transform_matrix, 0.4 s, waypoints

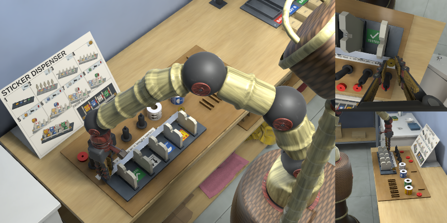R 587 273 73, 0 0 -100, -15 99 0, 25. Base. Camera -102 821 1492, 38 -49 -79, -80 -60 -1
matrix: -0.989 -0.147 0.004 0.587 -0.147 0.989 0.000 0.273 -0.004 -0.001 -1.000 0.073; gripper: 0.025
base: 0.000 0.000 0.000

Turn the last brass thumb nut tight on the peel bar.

matrix: -0.999 -0.046 0.000 0.586 -0.046 0.999 0.000 0.274 0.000 0.000 -1.000 0.073; gripper: 0.040
